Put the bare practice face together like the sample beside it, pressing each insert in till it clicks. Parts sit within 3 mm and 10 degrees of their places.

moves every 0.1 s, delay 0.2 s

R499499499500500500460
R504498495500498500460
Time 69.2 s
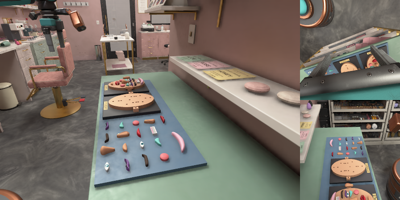C525 R389532457500600500492500600110

R512498490500495500460
R524498482500491500460
R534499474500487500467
R544499467500484500500
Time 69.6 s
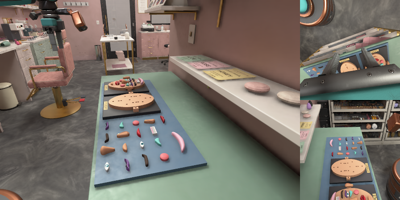C525 R391532455500600500488500599052

R550499463500481500500
R554498460500480499500
R556499460500479499500
R557499459500479499500
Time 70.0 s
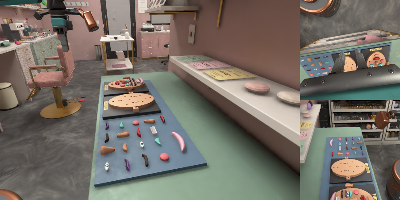C525 R409532442499600500466500594029

R557500459500479500500
R556501459500480500500
R556502459500480500500
R556502459500479499500
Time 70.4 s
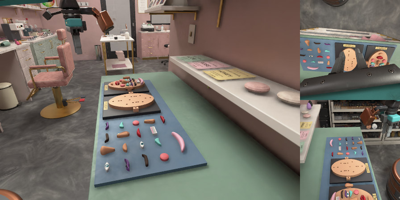C525 R426532430499600500446499584029

R556503459500479499500
R556504459500479499500
R556505459500479499500
R556507460499479499500
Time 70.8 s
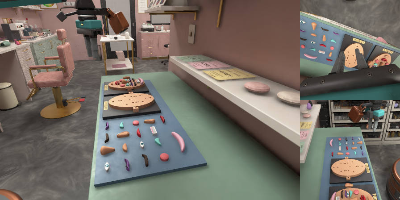C525 R446534415499600501427499568029

R556507460499479499500
R555508460499479500500
R555509459500479500500
R555511459500479500500
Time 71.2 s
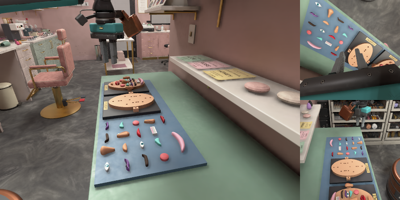C525 R465536401500600500412500547029

R555513460500480500500
R555515461500480500500
R554517461500479499500
R553520461500479499500
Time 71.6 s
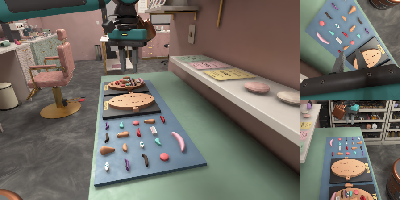C525 R484541386499600500403499524029

R552523462500479499500
R548527465499480500500
R542532469499481500500
R531531477499485500500
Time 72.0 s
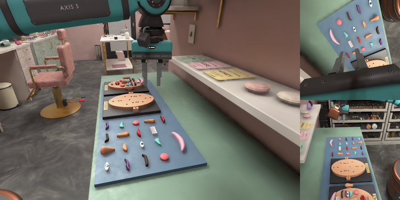C525 R503548373500600501400500498029

R519529485500488499500
R509520492500492499500
R503511497
hold
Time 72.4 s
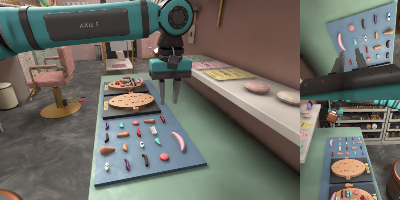C525 R513559365500600500402500480029

R499499500500500500500
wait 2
R504501502
R511504506
R519513511
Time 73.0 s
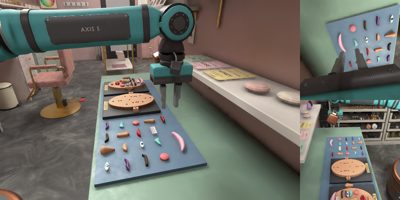C525 R514561364500600500403500478029

R523525514
R523539514
R520551512
R515556508
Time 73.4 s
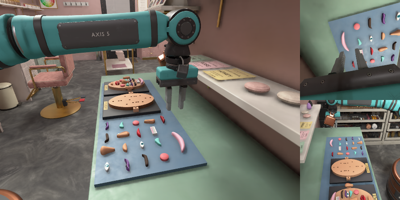C525 R519565367500600500403500478029

R510554505
R505546503
R502537502
R500523500
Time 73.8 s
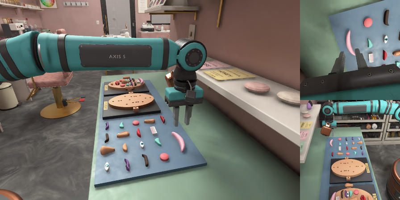C525 R526584371500600500403500478029

hold
R499502499
hold
hold
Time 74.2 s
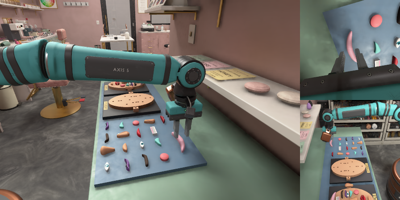C525 R527595371500600500403500478029

hold
hold
R499497499
R498497499
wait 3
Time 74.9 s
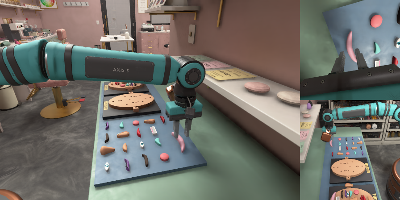C525 R527594371500600500403500478029

hold
R500506499
R500513499
R500517499
R500514500
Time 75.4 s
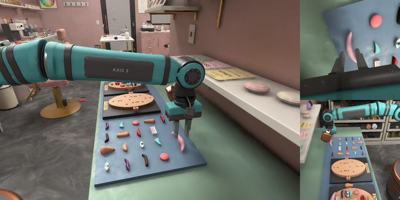C525 R526595371500600500403500478029

hold
hold
R499499499
hold
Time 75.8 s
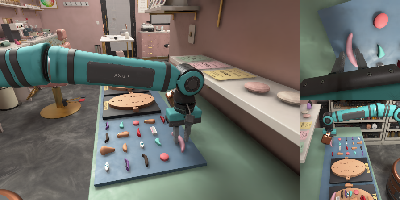C525 R527600371500600500403500478029

hold
R499499500500500500471
hold
hold
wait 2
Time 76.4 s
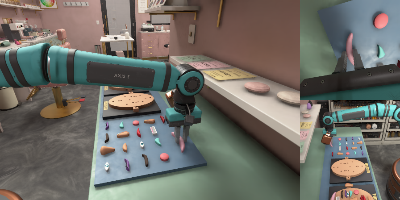C525 R527600371500600500403500478018

hold
R499489499
R499479500
R496468507
R492464517
R487466532
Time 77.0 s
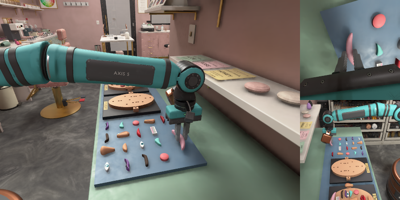C525 R527597371500600500403500478018

R482471544
R479480554
R477487558
R476493559
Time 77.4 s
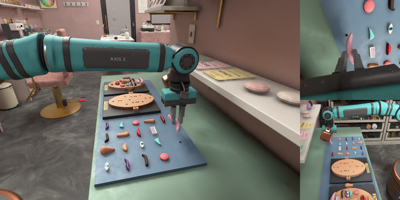C525 R523586383500600500403500478018

R476496559
R476497559
R476498559
R476498559
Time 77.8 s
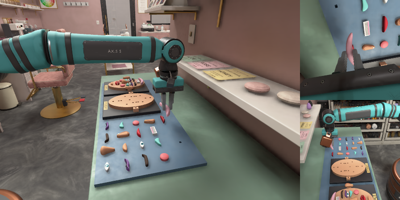C525 R515584404500600499403500478018

R476499559
R476499559
R477499558
R478500554
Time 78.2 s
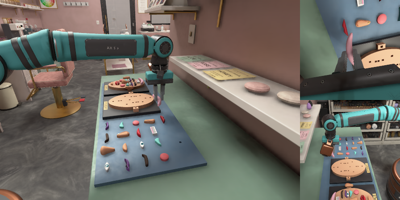C525 R508583425500600499403500478018

R481502548
R484505537
R489508527
R493505514
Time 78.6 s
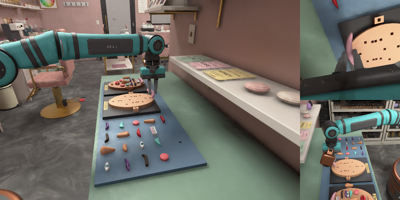C525 R501584444500600499403500478018

hold
hold
R499498499
hold
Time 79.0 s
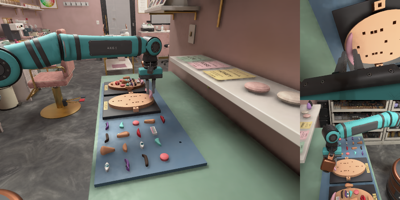C525 R499587450500600500403500478018

hold
R500503499
R500507498
R500511498
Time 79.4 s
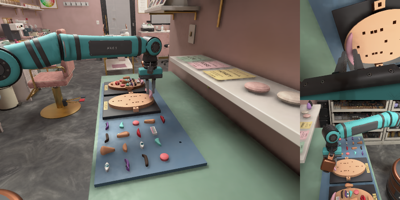C525 R499587450500600500403500478018

R499510498
R499506499
hold
hold
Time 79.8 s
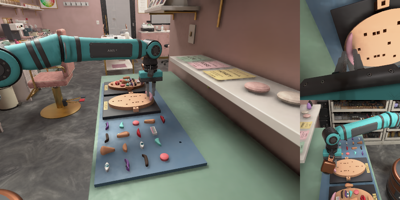C525 R500591449500600500403500478018

hold
R499506499
R499513499
R499513499
R499510499
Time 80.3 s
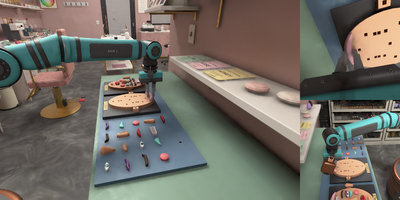C525 R500591450500600500403500478018

R499505499
R499500499500500500510
R499499499500500500506
hold
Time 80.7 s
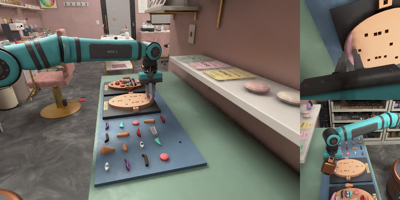C525 R500592449500600500403500478018

hold
hold
hold
hold
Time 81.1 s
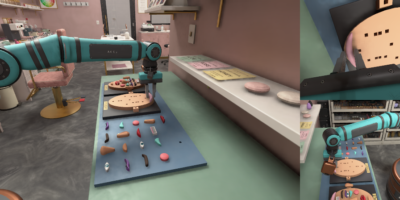C525 R500592449500600500403500478024

R499490500
R499482497
R499478485
R499480470500501500497
R499486453
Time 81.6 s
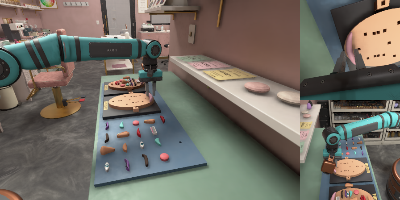C525 R499589449500600500403500478024

R499491442
R499495434
R499497431500501500500
R498499431
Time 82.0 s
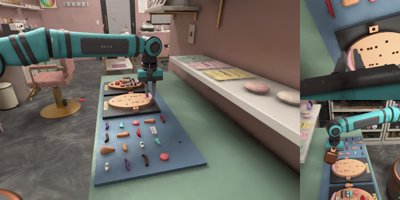C525 R499585433500600500402500479021

R499499431
R498498431
R499498431
R499498431500501500500
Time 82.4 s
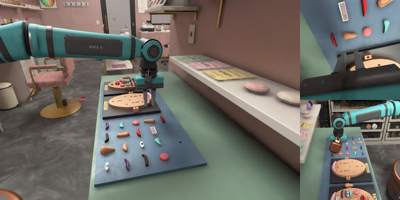C525 R498585410500600500402500479021

R499499431
R499499431
R499500431499501500500
R499503431
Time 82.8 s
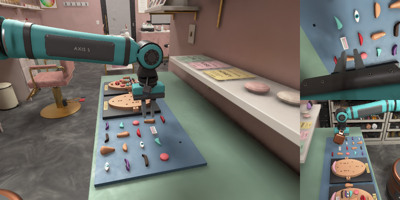C525 R497585386500600501402500480021

R499508433
R498512438
R498516446500501500500
R499520461
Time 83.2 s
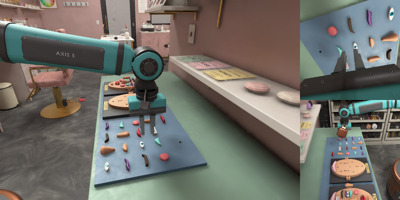C525 R496587362500600500402500481021

R499519475
R499514487
hold
hold
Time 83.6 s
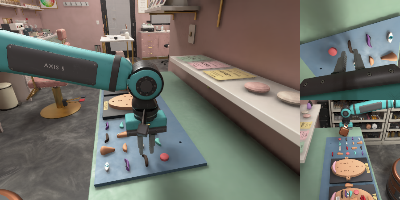C525 R496594349500600501402500482021

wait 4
R499499501
hold
hold
hold
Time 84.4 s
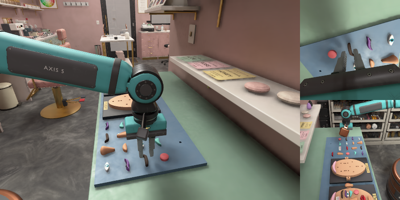C525 R496595348500600500402500482021

R500506500
R500513500
R500517500
R499514500
hold
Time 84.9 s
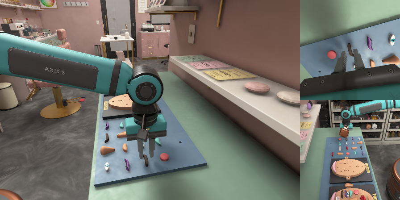C525 R496597348500600500402500482021

R499502500
hold
hold
R499499500500500500480
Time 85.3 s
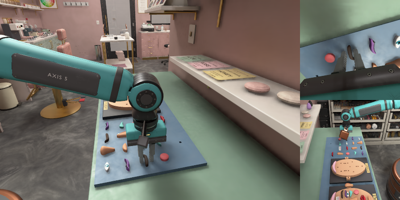C525 R496601348500600500402500482021

hold
hold
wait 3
R499489500
R499479501
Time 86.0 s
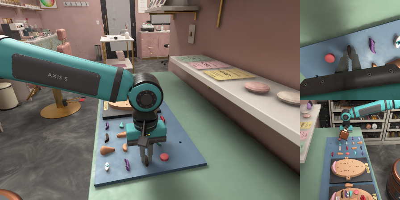C525 R496601348500600500402500482010

R498467507
R497462517
R495463533
R493467547
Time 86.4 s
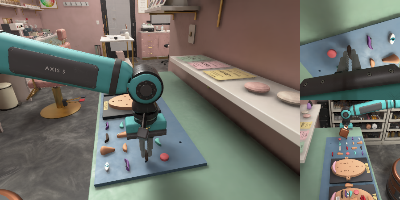C525 R496594350500600500402500482010

R492476557
R491483562
R491491565500500500500
R491496566
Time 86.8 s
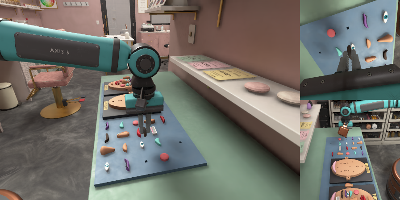C525 R494583366500600500402500482010

R491499566
R491499565
R490498565
R490498565
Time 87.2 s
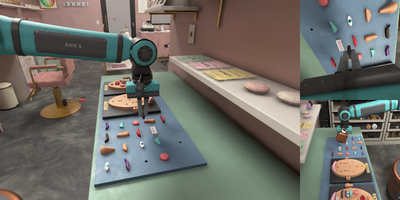C525 R492582389500600499402500482010

R490499565
R491499565
R491498565
R491499564
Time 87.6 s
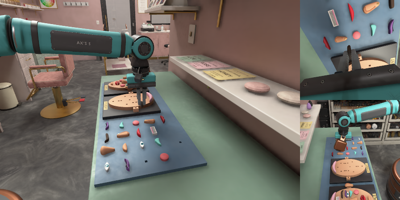C525 R490582412500600499402500482010

R491499564
R491499564
R491500560
R492503553
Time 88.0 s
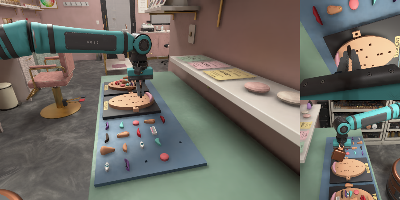C525 R488582435500600499402500482010

R494505541
R495507530
R497505516
hold
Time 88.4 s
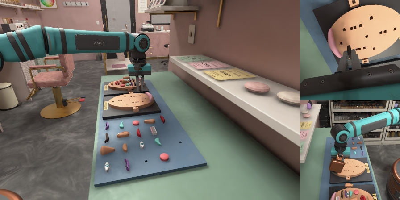C525 R486584453500600499402500482010

hold
hold
hold
hold
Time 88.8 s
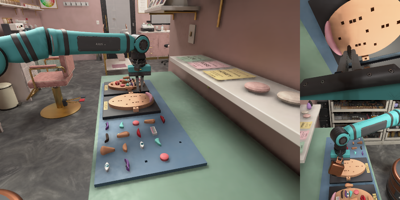C525 R486585456500600500402500482010

hold
R499498498
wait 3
R499507499
R499514499
R499518499
